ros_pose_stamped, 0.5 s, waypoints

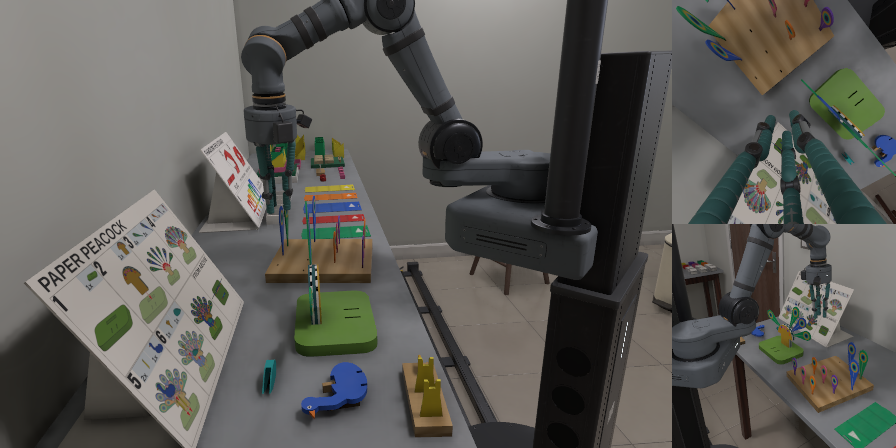R 449 340 214, 8 -5 -100, -76 -65 -3, 27. Base. Camera -267 940 476, 64 -70 -32, -75 -66 -4
pose: {position: {x: 0.4488, y: 0.3399, z: 0.2142}, orientation: {x: 0.908, y: -0.417, z: 0.048, w: 0.005}}
gripper: {position: 0.0267}
base: {forward: 0.0000, left: 0.0000, turn_left: 0.000}

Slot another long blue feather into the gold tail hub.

pose: {position: {x: 0.5887, y: 0.2175, z: 0.1864}, orientation: {x: 0.877, y: -0.441, z: -0.170, w: -0.085}}
base: {forward: 0.0001, left: -0.0001, turn_left: 0.000}
